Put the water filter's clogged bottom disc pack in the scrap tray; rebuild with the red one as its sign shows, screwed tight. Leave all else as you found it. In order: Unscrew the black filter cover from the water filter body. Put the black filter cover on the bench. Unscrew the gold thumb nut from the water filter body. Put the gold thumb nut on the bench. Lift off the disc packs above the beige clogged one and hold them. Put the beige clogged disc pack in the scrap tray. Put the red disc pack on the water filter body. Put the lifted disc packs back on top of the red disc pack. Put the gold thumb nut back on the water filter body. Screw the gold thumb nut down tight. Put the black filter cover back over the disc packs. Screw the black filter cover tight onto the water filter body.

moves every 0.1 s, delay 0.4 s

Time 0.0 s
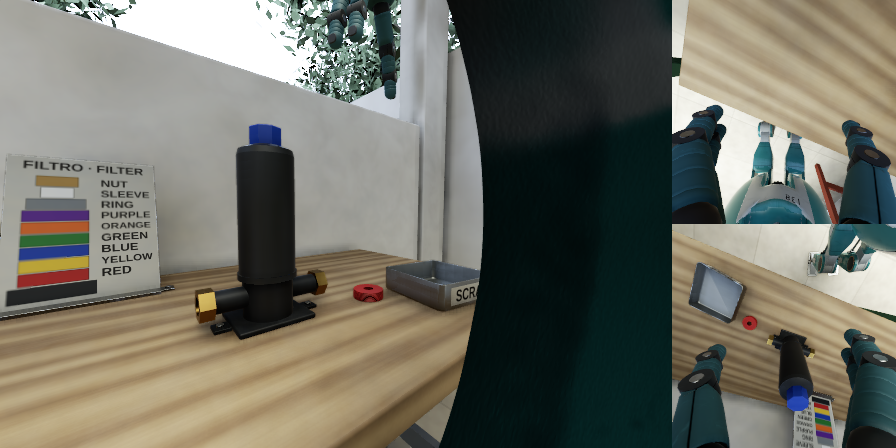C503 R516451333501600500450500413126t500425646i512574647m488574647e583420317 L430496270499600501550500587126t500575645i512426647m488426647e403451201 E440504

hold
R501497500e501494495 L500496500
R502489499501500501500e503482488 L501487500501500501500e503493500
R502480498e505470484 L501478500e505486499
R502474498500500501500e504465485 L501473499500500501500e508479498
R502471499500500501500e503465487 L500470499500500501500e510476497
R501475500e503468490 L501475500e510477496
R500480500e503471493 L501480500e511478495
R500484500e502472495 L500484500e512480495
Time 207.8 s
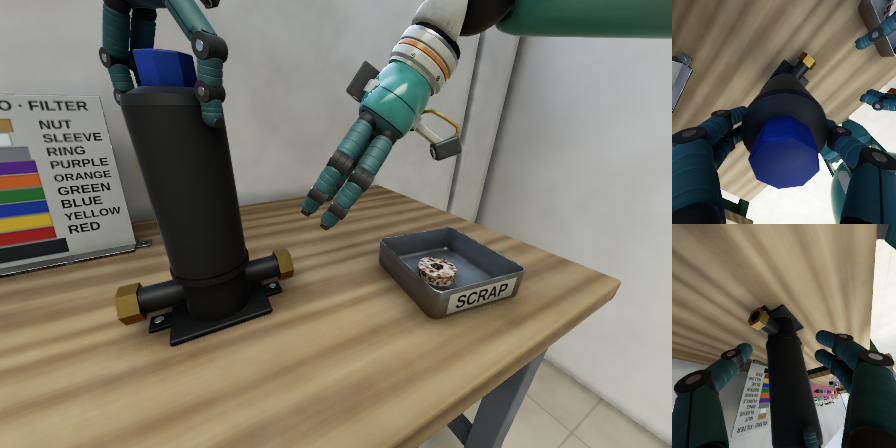C524 R501519319443582494495490401070t500456646i512543647m488543646e603476292 L464495321500600501590500456078t500549645i512454646m488453646e415437265 E488524

L500500499500537500500
L500500499500533500500
L500500500500524500500
L500500500500512500500
L500500500500504500500
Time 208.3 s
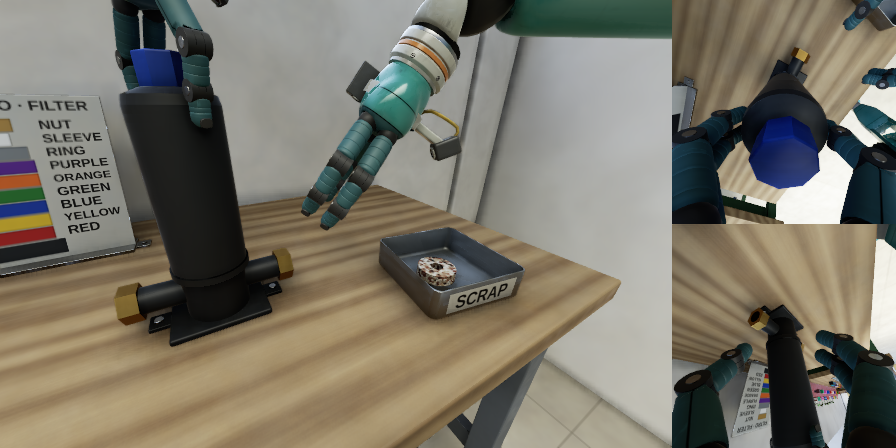C524 R501519319443582494495490401070t500456646i512543647m488543646e603476292 L464495321500600500568500427078t500549645i512455646m488454646e415439265 E488524

Le501497499
hold
hold
L500500500500510500500
L500500500500521500500
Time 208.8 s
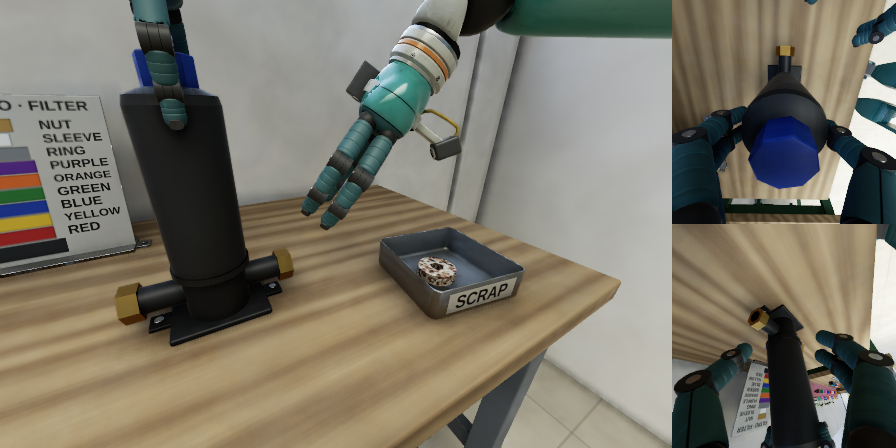C524 R501519319443582494495490401070t500456646i512543647m488543646e603476292 L464495321500600500543501410078t500549645i512454646m488454646e415440265 E488524

L500500500499531500500
L500500500499537500500
L499500500500534499500
L499500500500525499500
L497500500500516501500
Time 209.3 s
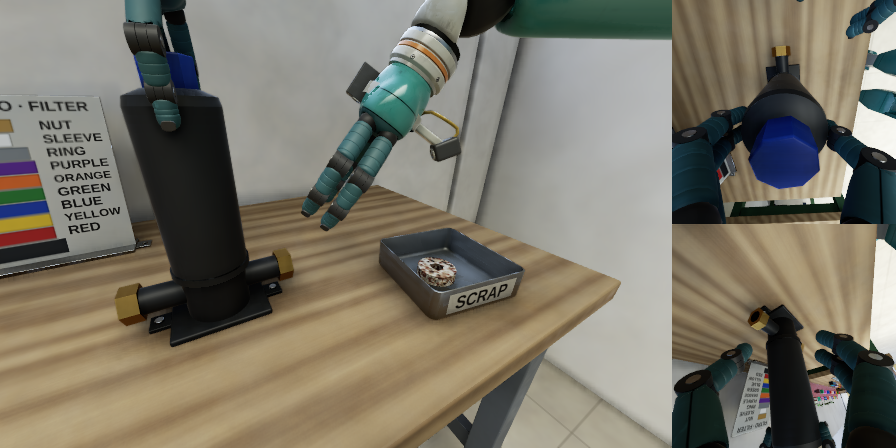C524 R501520319443582494495490401070t500456646i512543647m488543646e603477292 L464495321500600500524501403078t500549645i512454646m488454646e415441266 E488524

hold
hold
hold
Lt500481499i500515499m500516499
L496500500500508500500t500501500i500500501m500500501
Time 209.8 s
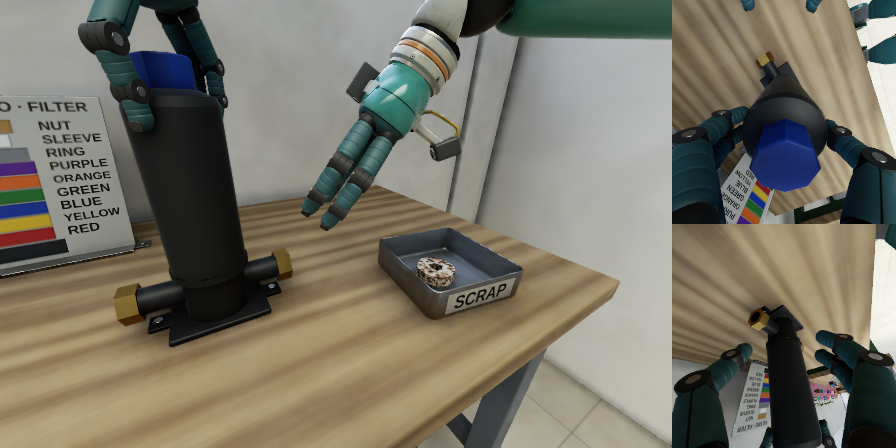C524 R501520319443582494495490401070t500456646i512543647m488543646e603477292 L465495321500600501487501401077t500549645i512455646m488454646e414442266 E488524

Lt500501500i500499500m500499500
L496500500499507500500t500502500i500498500m500497500
L498494500499504500500t500502500i500497500m500497500
L500485500t500507500i500492500m500493500
L501470500t500514500i500483500m500485500
L500460500t500511500i500486500m500487500e508478496
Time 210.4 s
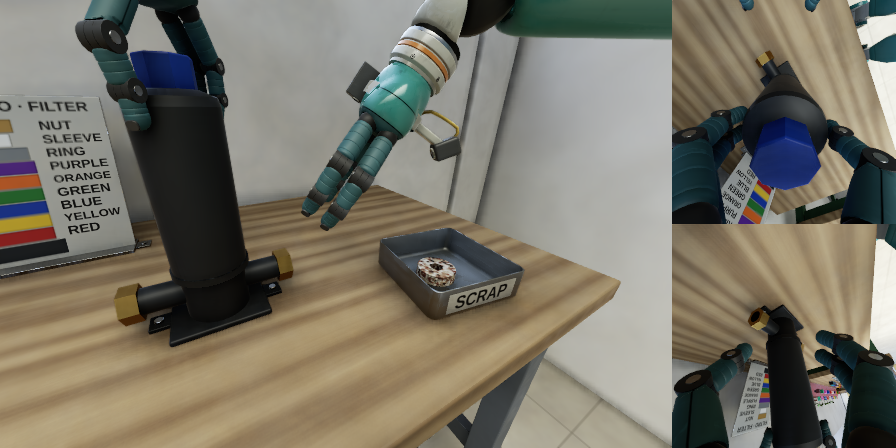C524 R501520319443582494495490401070t500456646i512543647m488543646e603477292 L464495321500600501484501401082t500552645i512452647m488452647e414443266 E488524

L497460497500499500500t500507500
L493465493500498500500
L483476485500495500500
L473486476500492500500
L468493471500491500500
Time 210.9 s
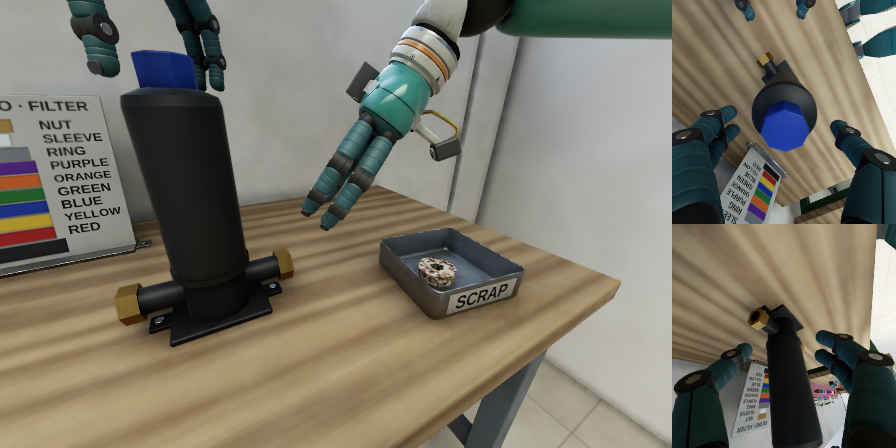C524 R501520319443582494495490401070t500456646i512543647m488543646e603477292 L464481321500600500481500402109t500564645i512437647m488438647e416434264 E488524

L469495471500491500500
L476496478499493500500
L485498486499496500500
L493499494
hold
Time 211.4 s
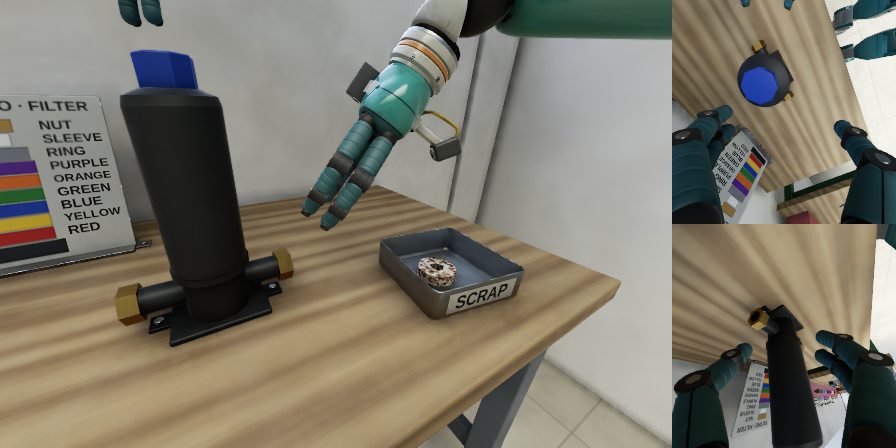C524 R501520319443582494495490401070t500456646i512543647m488543646e603477292 L451471310500600501494501400112t500566645i512436647m488436647e402431253 E488524

hold
hold
hold
hold
hold
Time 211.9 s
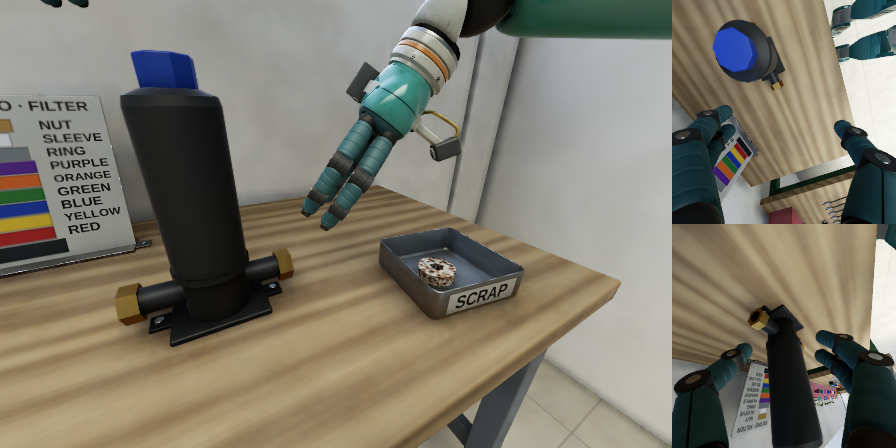C524 R501520319443582494495490401070t500456646i512543647m488543646e603477292 L445470304500600500499500400112t500566645i512436647m488436647e398431249 E488524

hold
L500500500500499500500
hold
hold
hold
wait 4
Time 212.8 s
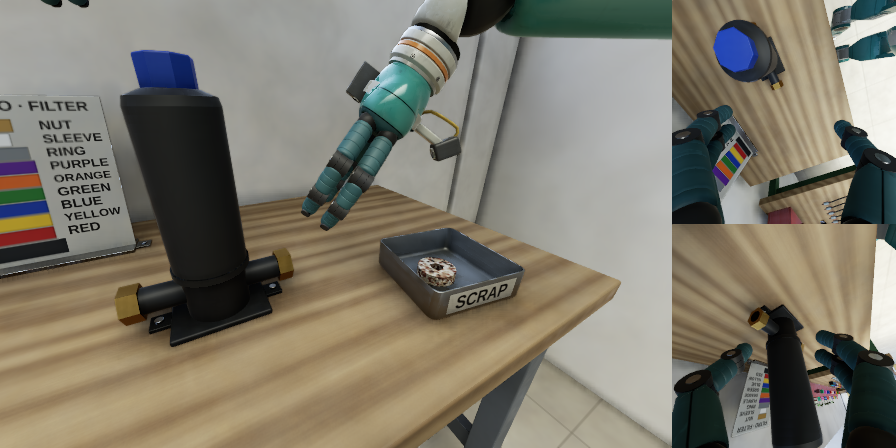C524 R501520319443582494495490401070t500456646i512543647m488543646e603477292 L445470304500600500500500400112t500566645i512436647m488436647e398430249 E488524

hold
hold
hold
hold
hold
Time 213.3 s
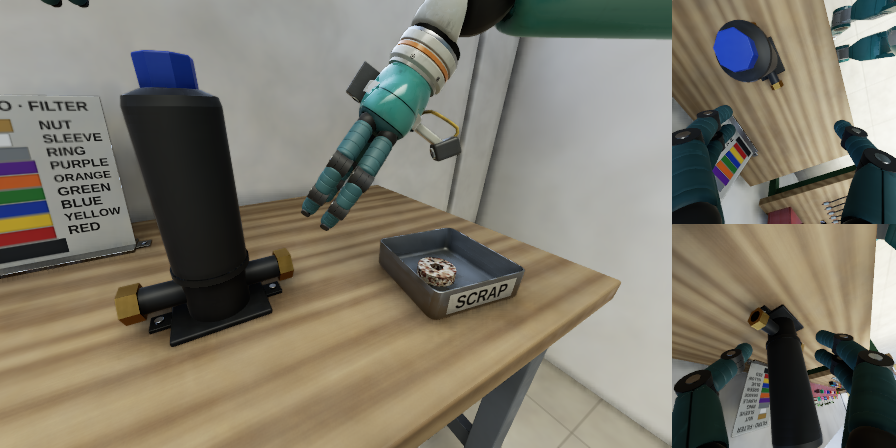C524 R501520319443582494495490401070t500456646i512543647m488543646e603477292 L445470304500600500500500400112t500566645i512436647m488436647e398430249 E488524

done
